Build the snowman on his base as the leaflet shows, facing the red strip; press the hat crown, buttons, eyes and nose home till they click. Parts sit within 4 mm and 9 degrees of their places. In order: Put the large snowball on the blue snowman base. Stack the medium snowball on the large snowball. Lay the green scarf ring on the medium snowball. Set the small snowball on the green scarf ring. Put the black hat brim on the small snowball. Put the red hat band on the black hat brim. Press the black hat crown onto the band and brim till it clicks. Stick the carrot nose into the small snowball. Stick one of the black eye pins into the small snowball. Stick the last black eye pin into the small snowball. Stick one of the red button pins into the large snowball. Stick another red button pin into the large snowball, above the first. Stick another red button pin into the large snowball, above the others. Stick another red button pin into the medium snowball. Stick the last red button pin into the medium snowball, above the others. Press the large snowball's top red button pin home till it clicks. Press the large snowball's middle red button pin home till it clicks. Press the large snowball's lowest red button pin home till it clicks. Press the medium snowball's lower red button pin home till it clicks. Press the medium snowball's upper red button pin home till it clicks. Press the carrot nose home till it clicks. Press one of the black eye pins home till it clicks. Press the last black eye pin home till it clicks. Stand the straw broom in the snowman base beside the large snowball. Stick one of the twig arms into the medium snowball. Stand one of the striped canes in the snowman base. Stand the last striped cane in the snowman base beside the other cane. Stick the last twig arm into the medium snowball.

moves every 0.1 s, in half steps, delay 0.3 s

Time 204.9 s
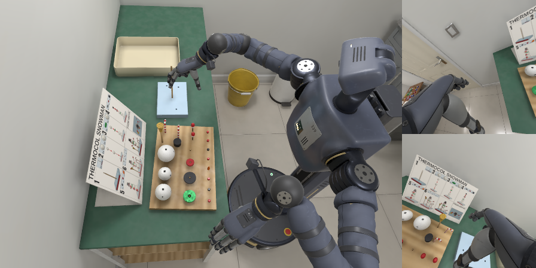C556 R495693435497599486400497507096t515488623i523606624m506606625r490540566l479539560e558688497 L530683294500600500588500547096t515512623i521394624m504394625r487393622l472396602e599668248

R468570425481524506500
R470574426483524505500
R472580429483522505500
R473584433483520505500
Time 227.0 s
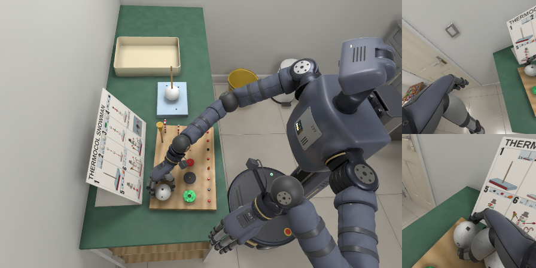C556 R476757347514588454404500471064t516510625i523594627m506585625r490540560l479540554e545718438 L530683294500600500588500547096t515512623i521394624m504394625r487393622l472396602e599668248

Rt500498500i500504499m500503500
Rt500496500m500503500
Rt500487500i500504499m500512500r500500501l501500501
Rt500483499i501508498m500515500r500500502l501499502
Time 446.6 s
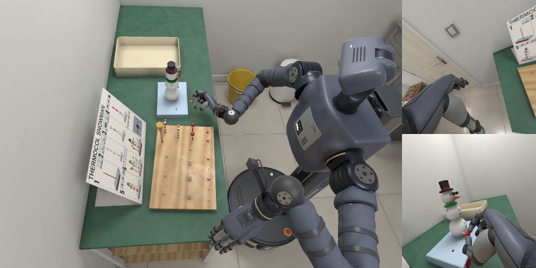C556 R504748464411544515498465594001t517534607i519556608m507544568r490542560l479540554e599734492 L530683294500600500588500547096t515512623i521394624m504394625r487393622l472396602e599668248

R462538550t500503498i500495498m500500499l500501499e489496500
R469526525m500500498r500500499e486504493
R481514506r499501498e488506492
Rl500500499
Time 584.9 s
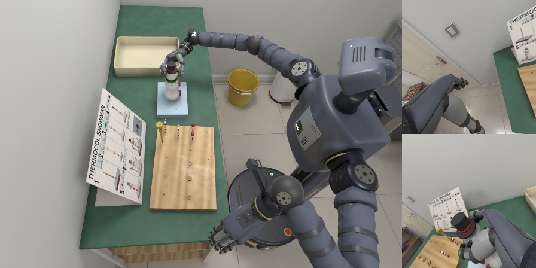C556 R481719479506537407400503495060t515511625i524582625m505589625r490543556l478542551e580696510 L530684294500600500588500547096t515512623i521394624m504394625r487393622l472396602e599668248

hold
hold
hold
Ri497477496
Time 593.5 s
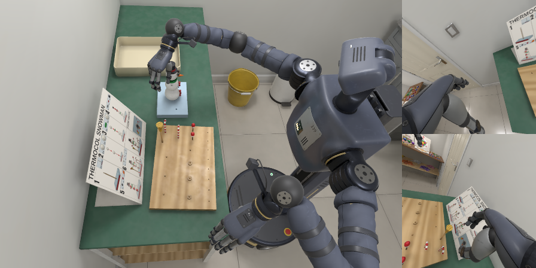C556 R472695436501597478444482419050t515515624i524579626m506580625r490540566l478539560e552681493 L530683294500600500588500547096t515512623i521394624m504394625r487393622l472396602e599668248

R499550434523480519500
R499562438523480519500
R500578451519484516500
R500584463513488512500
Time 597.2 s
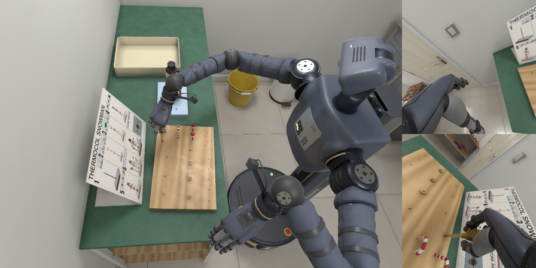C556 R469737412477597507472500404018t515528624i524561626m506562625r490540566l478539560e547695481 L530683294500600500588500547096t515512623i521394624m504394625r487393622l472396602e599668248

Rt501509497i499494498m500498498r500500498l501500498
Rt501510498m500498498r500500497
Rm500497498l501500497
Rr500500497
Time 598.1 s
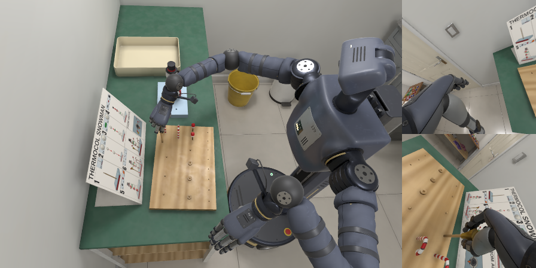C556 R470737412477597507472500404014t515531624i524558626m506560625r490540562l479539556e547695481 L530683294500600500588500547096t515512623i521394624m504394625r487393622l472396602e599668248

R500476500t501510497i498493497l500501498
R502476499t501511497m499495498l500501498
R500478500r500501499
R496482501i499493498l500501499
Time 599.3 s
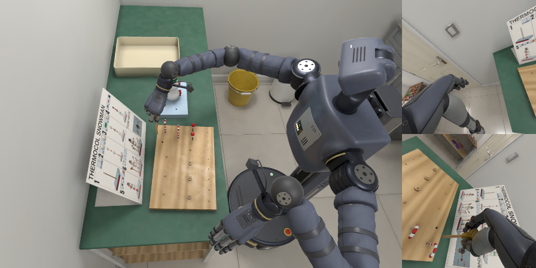C556 R464726421477597507471500404013t515531624i524558626m506559625r490542556l478542551e546690482 L530684294500600500588500547096t515512623i521394624m504394625r487393622l472396602e599668248

R543502591500508500500
R549506586500508500500
R556512577500506500500
R561516562499504498500
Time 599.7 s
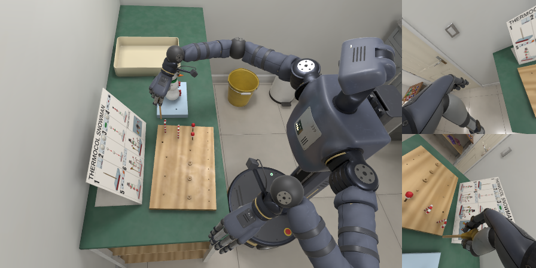C556 R468723442477597508465500406013t515531624i524558626m506559625r489542556l478542551e556688495 L530683294500600500588500547096t515512623i521394624m504394625r487393622l472396602e599668248

R552518539
R537514517
R519508503
R506504500
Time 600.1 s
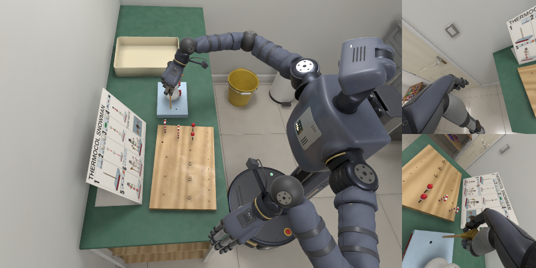C556 R480726458477597509461499408013t515531624i524558626m506559625r489542556l478542551e570687507 L530683294500600500588500547096t515512623i521394624m504394625r487393622l472396602e600668248

hold
hold
hold
hold
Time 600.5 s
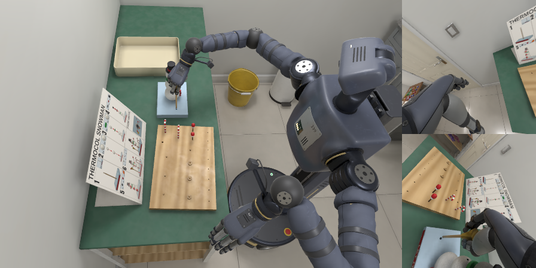C556 R485728460477597509460500408013t515531624i524558626m506559625r489542556l478542551e575687510 L530683294500600500588500547096t515512623i521394624m504394625r487393622l472396602e600668248

R502506499503500501500
R504512499505500502500
R504514499505500502500
R504514499505500502500
R500512500
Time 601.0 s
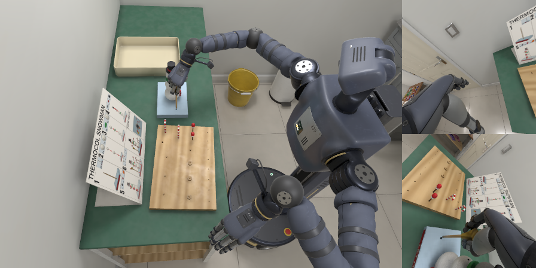C556 R486729460477597510460500408013t515531624i524558626m506559625r489542556l478542551e575687510 L530683294500600500588500547096t515512623i521394624m504394625r487393622l472396602e599668248

R497512499
R497512499
R500510500
hold
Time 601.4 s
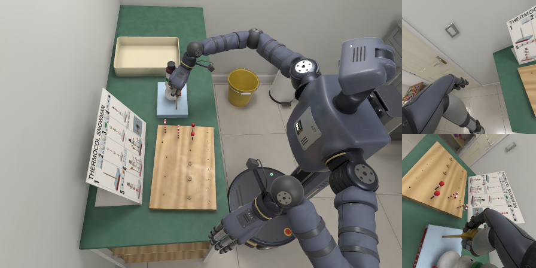C556 R486731460476596513460503408013t515531624i524558626m506559625r489542556l478542551e576687510 L530683294500600500588500547096t515512623i521394624m504394625r487393622l472396602e599668248

R500502500
R500500500
hold
hold
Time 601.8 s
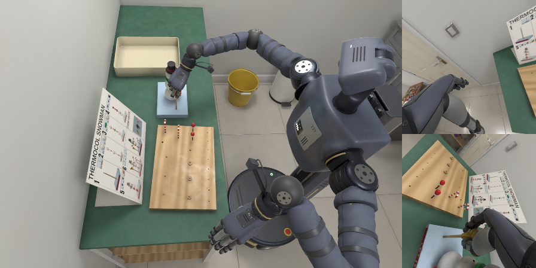C556 R486733460476596513460503408013t515531624i524558626m506559625r489542556l478542551e576688510 L530683294500600500588500547096t515512623i521394624m504394625r487393622l472396602e599668248

R500508500
R502518499
R502520499
R500512500
R500506500
hold
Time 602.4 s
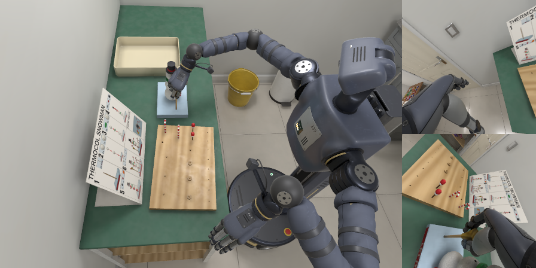C556 R486735460476596513460503408013t515531624i524558626m506559625r489542556l478542551e576688510 L530683294500600500588500547096t515512623i521394624m504394625r487393622l472396602e599668248

hold
hold
hold
Rt500505499i499497499m500498499
Rt500499500i500499500m500499500
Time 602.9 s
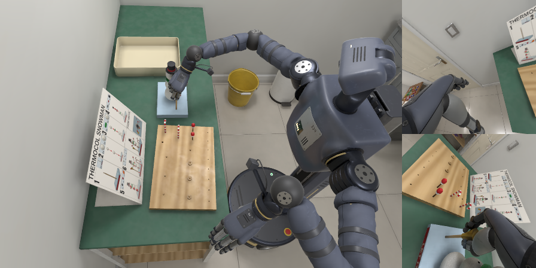C556 R486736460476596513460503408013t515531624i524558626m506559625r489542556l478542551e576689510 L530683294500600500588500547096t515512623i521394624m504394625r487393622l472396602e599668248

Rt500498500i500502500m500502500
Rt500498500i500503500m500503500
Rt500497500i500504500m500504500
Rt500493500i500511500m500509500r500499502l500499501
Rt500485500i500518500m500516500r501497503l500499504
Rt501489500m500514500r500499506l500499503
Rr500499504l501499505
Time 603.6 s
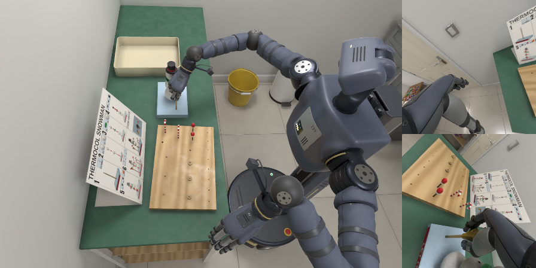C556 R486737460476596513460503408019t514528624i524561626m506562625r489542556l478542551e576689510 L530683294500600500588500547096t515512623i521394624m504394625r487393622l472396602e599668248

Rr500500503
Rr500500502l500500503
Rr500500502l500500502
Rr500500502
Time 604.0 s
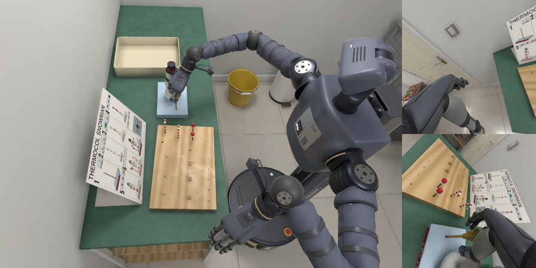C556 R486737460476596513460503408048t515515625i524578626m506578625r490540561l478540555e576689510 L530683294500600500588500547096t515512623i521394624m504394625r487393622l472396602e599668248

Rr500500502
Rr500500502l501500501
hold
Rl501499501
hold
Re500520496
Re501532493
Re503540490
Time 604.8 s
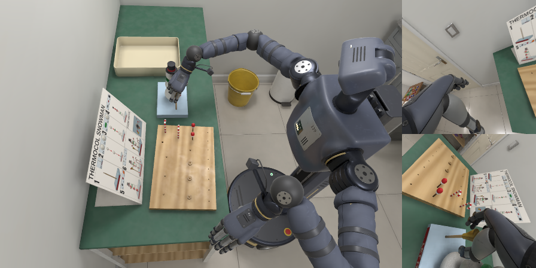C556 R486737460476596513460503408049t515515624i524579626m506578625r490540566l479539559e576689510 L530683294500600500588500547096t515512623i521394624m504394625r487393622l472396602e599668248

Re501544487
Re500550483
Re498550479
Re497552475
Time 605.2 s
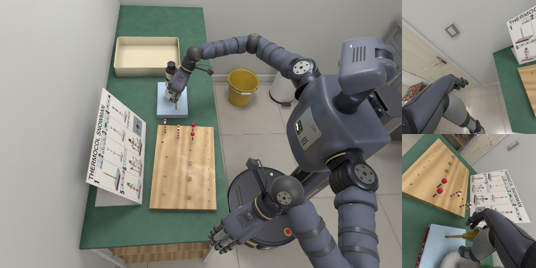C556 R486737460476596513460502408049t515515624i524579626m506578625r490540566l479539560e576694509 L530683294500600500588500547096t515512623i521394624m504394625r487393622l472396602e599668248

Re494554470
Re495558465
Re493556460
Re490556454
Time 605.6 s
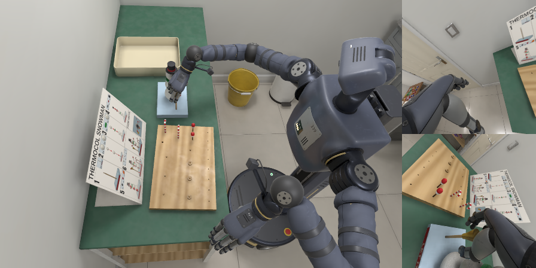C556 R486737460476596513461502408049t515515624i524579626m506578625r490540566l479539560e576705504 L530683294500600500588500547096t515512623i521394624m504394625r487393622l472396602e599667248

Re486554449
Re484552444
Re484546444
hold
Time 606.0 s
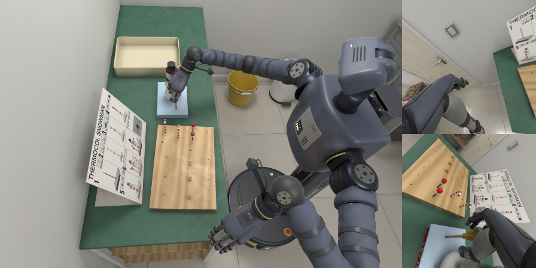C556 R486737460476596513461502408049t515515624i524579626m506578625r490540566l479539560e575717496 L530683294500600500588500547096t515512623i521394624m504394625r487393622l472396602e599667248

hold
hold
Re498502494
hold
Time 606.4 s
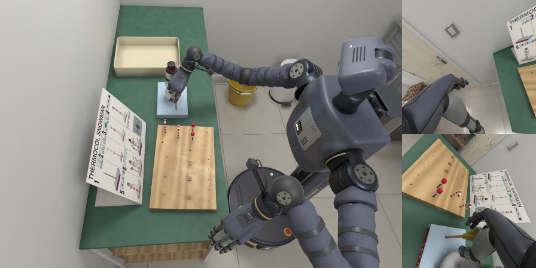C556 R486737460476596513460502408049t515515624i524579626m506578625r490540566l479539560e572726486 L530684294500600500588500547096t515512623i521394624m504394625r487393622l472396602e599668248

hold
hold
hold
hold
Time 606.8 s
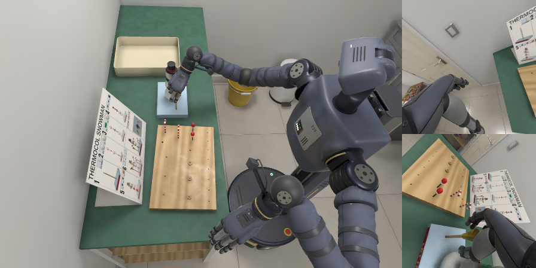C556 R486737460476596513461502408049t515515624i524579626m506578625r490540566l479539560e572726485 L530683294500600500588500547096t515512623i521394624m504394625r487393622l472396602e599667248

R506480498
R510460494t500504500i500495500m501496500
R515448490t500505500m501495500
R520448479t500501500i500499500m500499500
R528466452498502494500t500506499i500497499m500498499r500500499l500500499
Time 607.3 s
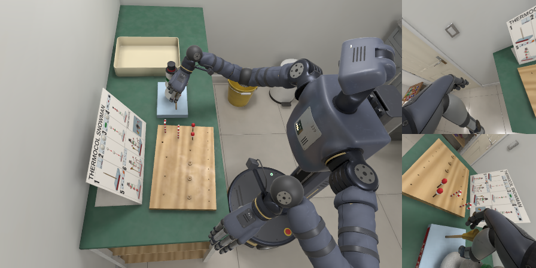C556 R486735460476596513461503408049t515515624i524579626m506578625r490540566l479539560e572726486 L530683294500600500588500547096t515512623i521394624m504394625r487393622l472396602e599668248

R536492423494504490500t500502500i500499500m500499500r500501500l500501500
R538514407492504486500t500504500i500497500m500497500e496528463
R539526405491504482500t500506499i499496499m500496499r500501498l500501498e497534456
R538536405488506481500t499499500i499500500m500500501r500500501l500499500
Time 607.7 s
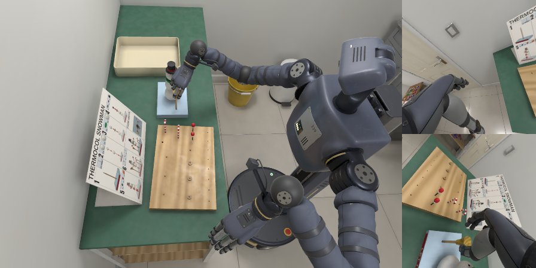C556 R489726457476596513460503408042t515518625i524575626m506575625r490540566l479539560e570724486 L530683294500600500588500547096t515512623i521394624m504394625r487393622l472396602e599667248

R536540408488506481500i500502500m500501500
R534546413489506483500
R533550420491504484500m500501500
R524544441494502491500
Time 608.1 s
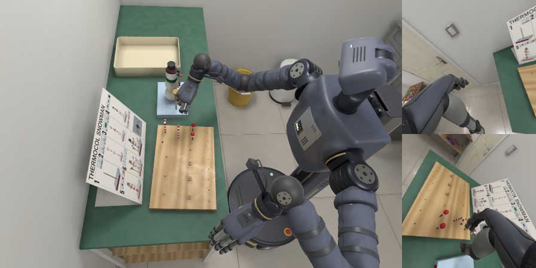C556 R499731434489599507457501410032t515524624i523571625m506571625r490541565l479540558e569730478 L530684294500600500588500547096t515512623i521394624m504394625r487393622l472396602e599668248

R514536464
R506522487
Rl500501500
hold
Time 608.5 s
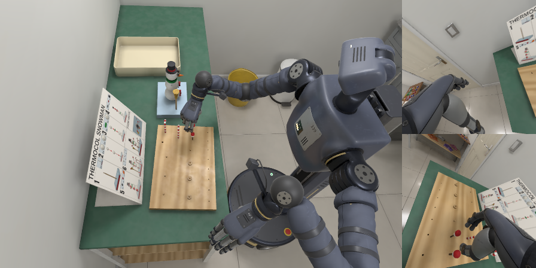C556 R506740418500600501454501411038t515520624i524574625m506573625r490540567l479538560e572737470 L530684294500600500588500547096t515512623i521394624m504394625r487393622l472396602e599667248

hold
hold
R499514498499500498500
R497526497
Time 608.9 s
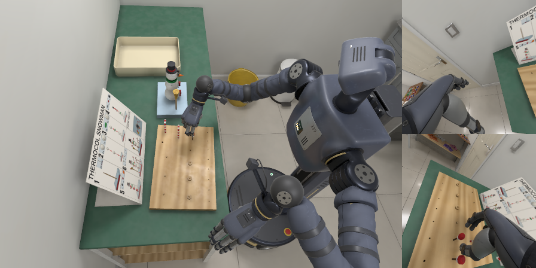C556 R507743416499600501454500411039t515520624i524574625m506574625r490540567l478539560e573738469 L530683294500600500588500547096t515512623i521394624m504394625r487393622l472396602e599667248

R499530496
R499524498
R500520500
R500514500
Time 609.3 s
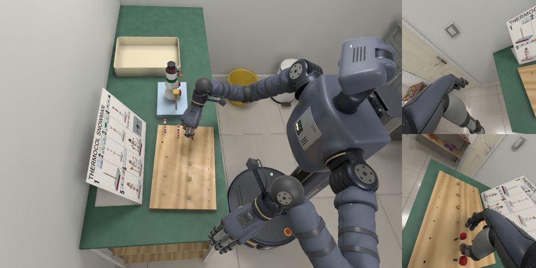C556 R506747416500600500454500411039t515520624i524574625m506574625r490540567l478539560e574739469 L530683294500600500588500547096t515512623i521394624m504394625r487393622l472396602e599668248

R500508500
hold
hold
Rt500504500i500496500m500496500
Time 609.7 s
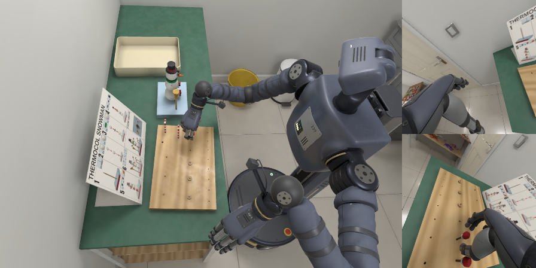C556 R506751416500600500454500411039t515520624i524574625m506574625r490540567l478539560e576740469 L530683294500600500588500547096t515512623i521394624m504394625r487393622l472396602e599668248

Rt500505500m500495500
Rt500505500i500496500m500495500
Rt500504500i500496500m500495500
Rt500504500i500496500m500495500
Rt500504500i500496500m500495500
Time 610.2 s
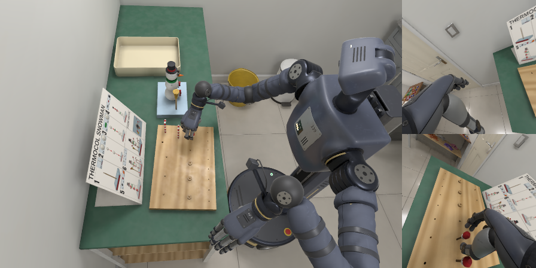C556 R506751416500600500454500411033t515523624i524571625m506570625r490540567l478539560e576740469 L530683294500600500588500547096t515512623i521394624m504394625r487393622l472396602e599668248

Rt500504500i500495500m500495500
Rt500504500i500495500m500495500
Rt500504500i500495500m500495500
Rt500504500i500495500m500495500
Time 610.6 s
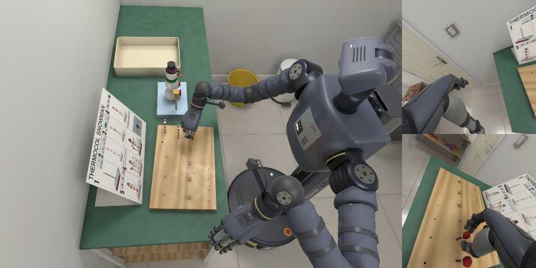C556 R506751416500600500454500411022t515528624i524566625m506564625r490540567l478539560e576740469 L530683294500600500588500547096t515512623i521394624m504394625r487393622l472396602e599667248

Rt500502500i500495500m500494500
Ri500499499m500499499r500500499
Rt501507498i499499499m500498498r500500498l501500499
Rt501510497i499499499r500500497l501500497
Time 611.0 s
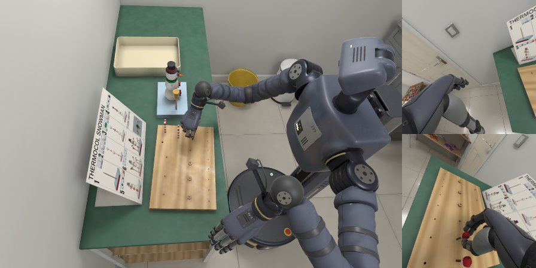C556 R506751416500600500454500411013t515532625i524561626m506559626r490540567l478539560e576740469 L530683294500600500588500547096t515512623i521394624m504394625r487393622l472396602e599667248

Ri499497499m500496498r500500497
Ri500496499r500500497l500500497
Ri500495499r500500497
Rr500500497l500500498
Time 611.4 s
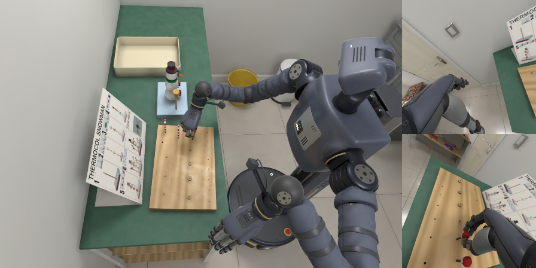C556 R506751416500600500454500411012t515533624i523560625m507558625r490540565l479539558e576740469 L530683294500600500588500547096t515512623i521394624m504394625r487393622l472396602e599668248

Rt500507498m499496499r500500497l500501498
hold
R501492502
R501484502r500501498l500501498
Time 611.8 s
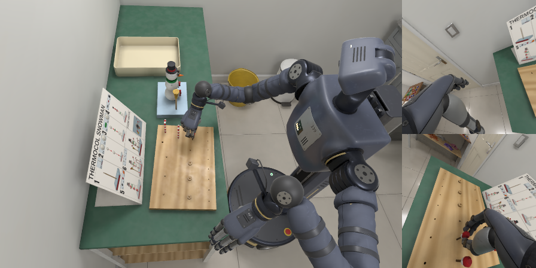C556 R506751416500600500454500411011t515533624i524560625m507558625r490540561l479539555e576740469 L530683294500600500588500547096t515512623i521394624m504394625r487393622l472396602e599667248

R500478500
R500478500
R500480500r499501499
R500480500
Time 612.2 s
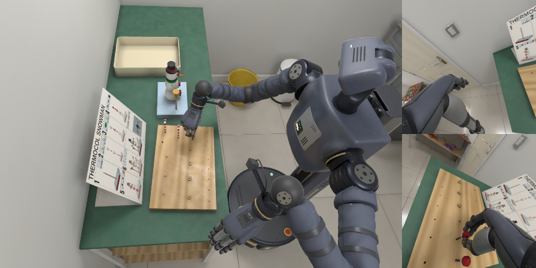C556 R506749416500600500454500411011t515533624i524560626m506557625r490541559l478541553e576740469 L530683294500600500588500547096t515512623i521394624m504394625r487393622l472396602e599667248

R498468501
R497454503505504502500
R492440507516508507500
R486432514525514509500
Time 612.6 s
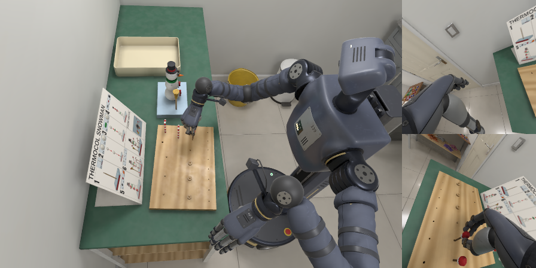C556 R506745416500600500454500411011t515533624i524560626m506557625r490542557l478541552e574738469 L530683294500600500588500547096t515512623i521394624m504394625r487393622l472396602e599668248

R481432518532516509500
R478442522532516511500e448456493
R475450525532516511500
R476456527532516511500
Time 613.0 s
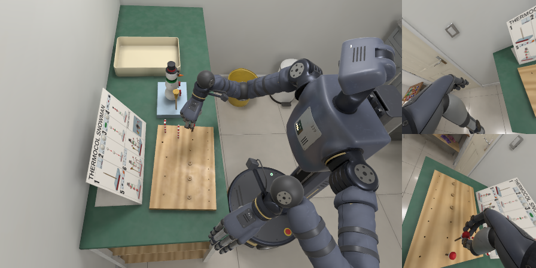C556 R504733418496599511449507414011t515533624i524560626m506557625r490542557l478541552e566733469 L530683294500600500588500547096t515512623i521394624m504394625r487393622l472396602e599667248

R473462530532516511500
R471468531532516511500
R470472533532516511500e473450517
R469474536532516511500e477448524
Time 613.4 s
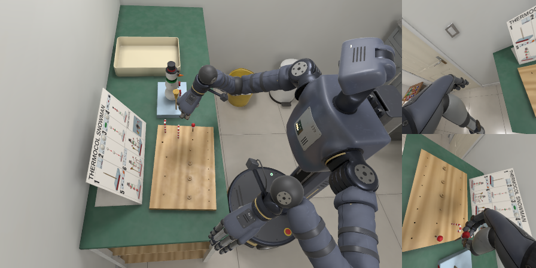C556 R499721424492593535438522425010t515533624i524560626m506557625r490542557l478541552e556723468 L530684294500600500588500547096t515512623i521394624m504394625r487393622l472396602e599668248

R469480540531516513500e481456518
R467486546531516513500
R464494551532516511500
R463502558532516511500e498466527
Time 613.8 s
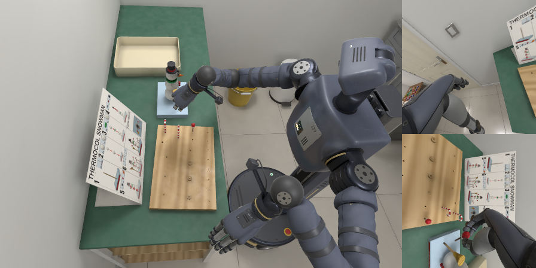C556 R493715432490582557427533440010t515533624i524560626m506557625r490542557l478541552e550713471 L530683294500600500588500547096t515512623i521394624m504394625r487393622l472396602e599667248

R465520563526514511500t501507498i498495498e509472538
R469534568520510507500
R481540555510506504500
R491534536
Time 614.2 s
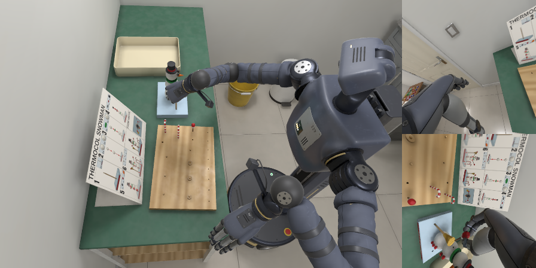C556 R485713443492565575418539458010t515533624i524560626m506557625r490542557l478541552e548706475 L530683294500600500588500547096t515512623i521394624m504394625r487393622l472396602e599668248

R498518516
hold
hold
hold
